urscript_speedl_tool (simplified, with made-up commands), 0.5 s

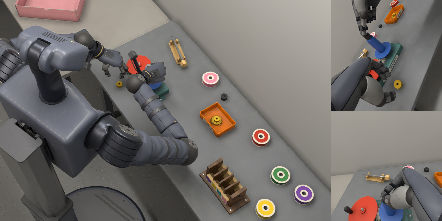R -57 1566 1222, -22 69 69, 95 -1 32, 0, tips 16 38 125, 17 48 125, 6 44 70, -10 41 62, -22 40 56. L -213 1648 1238, 0 100 0, -100 0 1, 36, tips 15 -22 125, 23 -72 126, 6 -72 126, -10 -40 66, -21 -39 60. Base. Camera 1732, 0 84 54, 100 0 0

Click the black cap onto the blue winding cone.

right: speedl(in_tool([0.008, 0.000, -0.009, 0.00, 0.00, 0.00]), a=5)
right: rq_move(255)
right: set_thumb([-0.001, -0.015, 0.002])
right: set_index([-0.001, 0.015, 0.003])
right: set_middle([0.001, 0.000, 0.002])
right: set_ring([0.000, 0.001, -0.002])
right: set_little([0.000, 0.000, 0.002])
left: speedl(in_tool([0.000, -0.005, 0.014, 0.00, 0.00, 0.00]), a=5)
left: rq_move(160)
left: set_thumb([0.000, 0.000, 0.000])
left: set_index([0.000, 0.000, 0.000])
left: set_middle([0.000, 0.000, 0.000])
left: set_ring([0.000, 0.000, 0.000])
left: set_little([0.000, 0.000, 0.000])
set_base([0.000, 0.000, 0.000])
